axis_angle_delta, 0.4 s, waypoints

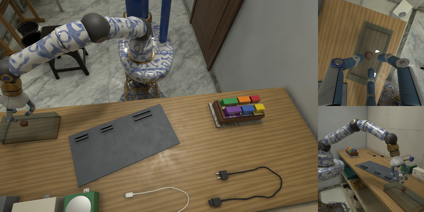R 433 -564 918, 15 -38 -92, -97 14 -21, 39, tips 0 -27 147, 24 14 146, -24 14 146. Base. Camera 841 -46 1610, -49 12 -87, 14 99 6

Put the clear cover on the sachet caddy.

position: 1.1 -0.8 -5.5; rotation: -0.94 0.34 0.02 0.7; gripper: 3.9; thumb: 0.0 0.0 0.0; index: 0.0 0.0 0.0; middle: 0.0 0.0 0.0
base: 0.0 0.0 0.0
